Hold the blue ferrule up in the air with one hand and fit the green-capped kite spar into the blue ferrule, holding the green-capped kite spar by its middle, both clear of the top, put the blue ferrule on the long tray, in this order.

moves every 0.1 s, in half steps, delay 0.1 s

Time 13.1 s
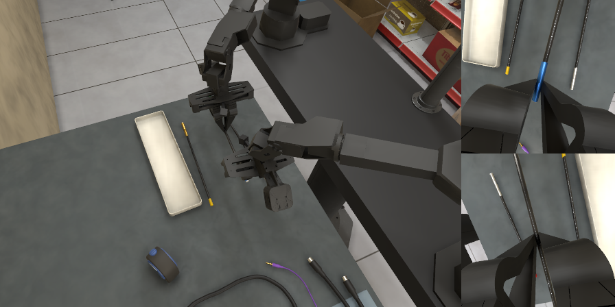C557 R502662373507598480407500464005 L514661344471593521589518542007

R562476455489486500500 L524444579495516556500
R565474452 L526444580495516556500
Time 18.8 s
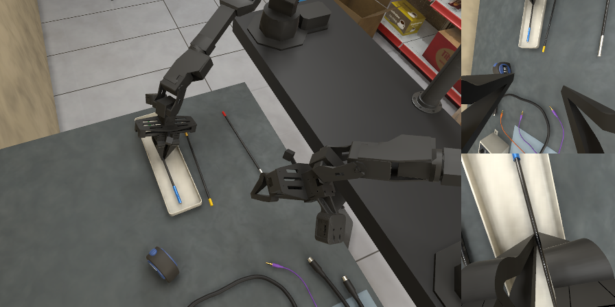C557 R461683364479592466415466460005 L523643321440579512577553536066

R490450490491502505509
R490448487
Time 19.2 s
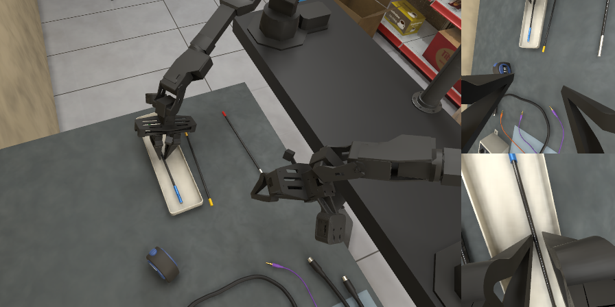C557 R461682364479592466415466461014 L523643321440579512577553536066

R489420486490500507504
R492404488
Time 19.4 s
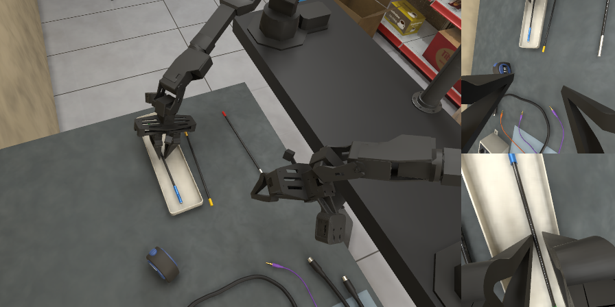C557 R461681364479592467415466460014 L523643321440579512577553536066

R495384494490500507518
R505372511
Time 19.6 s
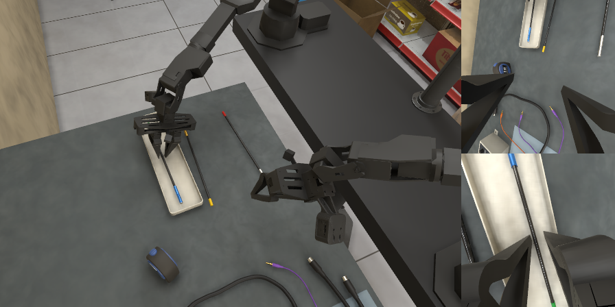C557 R461679364479592467415466460031 L523643321440579512577553536066

R517374530491498505515
R527384546
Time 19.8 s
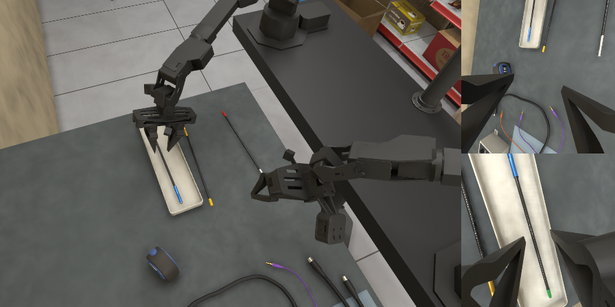C557 R462672365479592466415465461048 L523643321440579512577553536066

R531394553493500504510
R528402550
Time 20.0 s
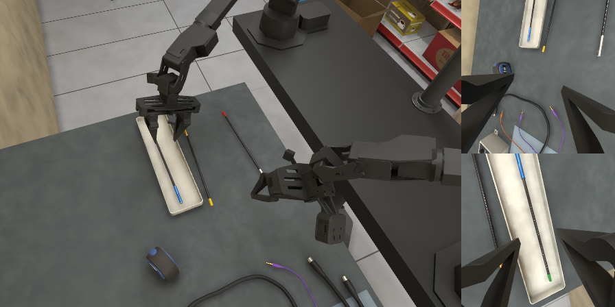C557 R465667369479592466415466460059 L523643321440579512577553536066

R526410545493502504506
R522420535
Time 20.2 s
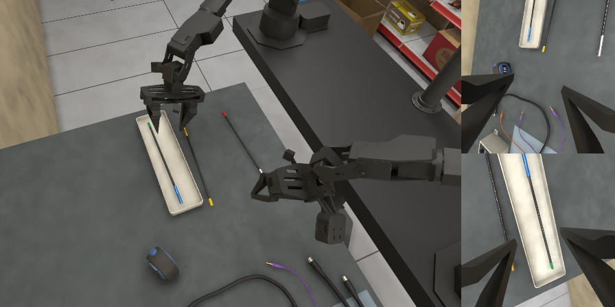C557 R467662374479592466415466460066 L523643321440579512577553536066

R515430525
R508442514
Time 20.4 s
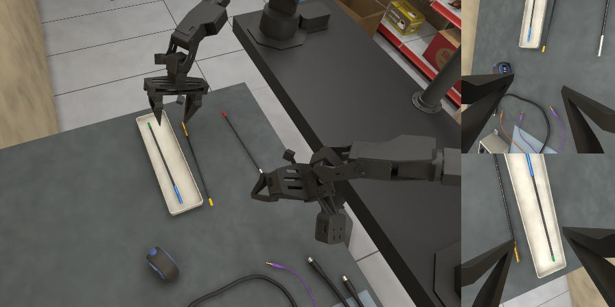C557 R469659377479592466415466460066 L523643321440579512577553536066

hold
hold
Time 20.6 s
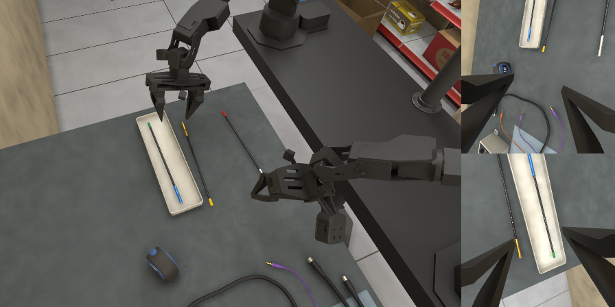C557 R470658378479592466415466460066 L523643321440579512577553536066

hold
hold
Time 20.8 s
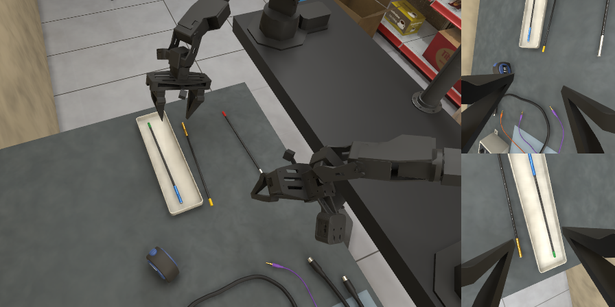C557 R470658378479592466415466460066 L523643321440579512577553536066

R496458498
hold
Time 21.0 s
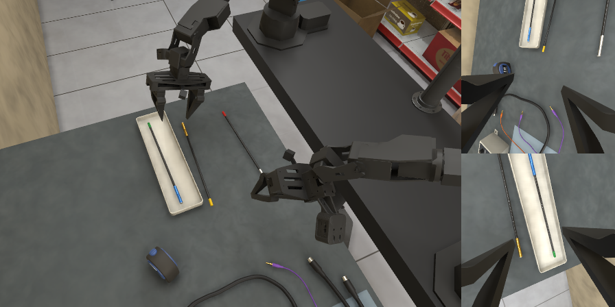C557 R470658378479592466415466460066 L523643321440579512577553536066

hold
hold
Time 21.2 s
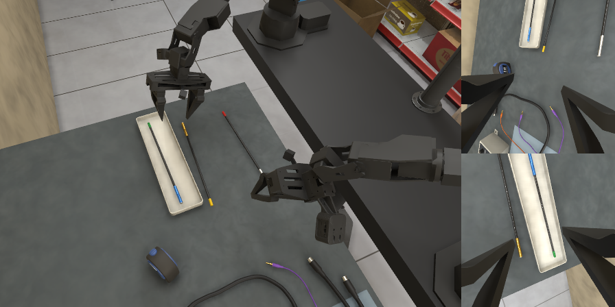C557 R470658378479592466415466460066 L523643321440579512577553536066

hold
hold
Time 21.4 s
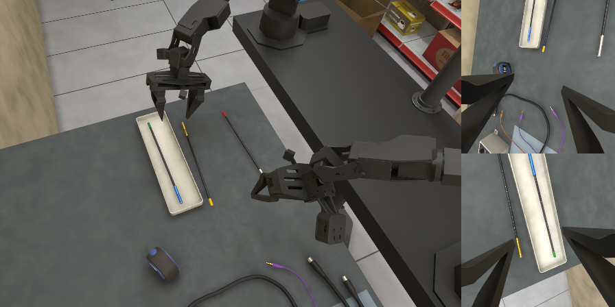C557 R470658378479592466415466460066 L523643321440579512577553536066

done
